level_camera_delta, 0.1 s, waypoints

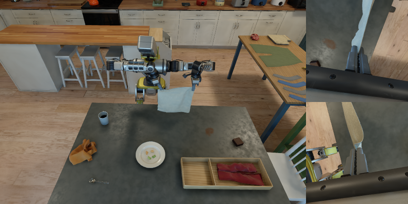R 56 887 1119, 38 93 -3, -6 0 -100, 2. L 307 883 1102, 0 100 0, 7 0 100, 2. Base. Camera 1210, -1 68 73, 100 1 0

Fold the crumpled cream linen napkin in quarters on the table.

R499500500500500500498 L499501500500500501498 B500500500
